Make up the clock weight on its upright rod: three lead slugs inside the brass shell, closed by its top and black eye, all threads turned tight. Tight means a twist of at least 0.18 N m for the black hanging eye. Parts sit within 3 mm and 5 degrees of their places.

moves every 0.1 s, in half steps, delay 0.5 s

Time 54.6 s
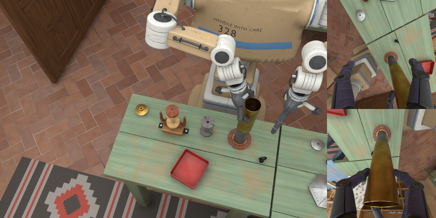C562 R560762384538591482542500591051t500467645i500534646e485689421 L591760380500600500437500422126t500575646i500426647e641672392

R497548505e501536496
R498534503
R498522503
R498510503
R498508503
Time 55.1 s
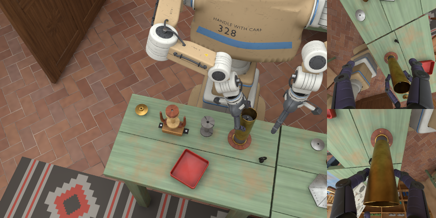C562 R560780384539590483542499591051t500467645i500534646e485701418 L591760380500600500437500422126t500575646i500426647e641671392

R499502502
hold
hold
R498500503t500527493i500461488
Rt500509501i500480497
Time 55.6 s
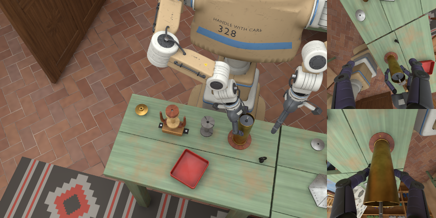C562 R560790384539590482542499591051t500467645i500534646e486707417 L591759380500600500437500422126t500575646i500426647e641672392

Rt500487506i500507506
Rt500468503i500530503
Rt500463498i500538499
hold
R499496504t500488497i500516496
Rt500497499i500507498
Rt500498500
